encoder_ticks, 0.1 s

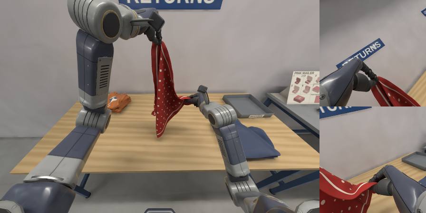R joints 31 38 -38 114 14 -75 76, 583 -147 1113, 56 60 -58, 78 -61 13, 0, tips 15 44 125, 25 50 126, 6 49 126, -10 43 56, -22 41 51. L joints 2 88 -22 90 28 -85 19, 578 5 1397, 64 -31 -71, -64 29 -71, 0, tips 13 -41 124, 23 -43 123, 9 -53 126, -10 -43 56, -22 -42 51. Torso joints 595. Base. Head 0 40. Camera 119 -1 1465, 76 0 -65, 0 -100 0
2401,2475,1615,3350,2207,1194,2910,0,15,44,125,25,50,126,6,49,126,-10,43,56,-22,41,51,2076,3049,1794,3068,2364,1079,2267,0,13,-41,124,23,-43,123,9,-53,126,-10,-43,56,-22,-42,51,595,0,0,2048,2047,2505

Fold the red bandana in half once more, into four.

2442,2523,1609,3347,2280,1171,2844,0,21,87,100,16,27,114,3,28,111,-10,43,56,-21,41,51,2095,3045,1791,3078,2379,1071,2274,0,17,-62,116,20,-38,121,6,-41,120,-10,-43,56,-22,-42,50,594,0,0,2048,2047,2505
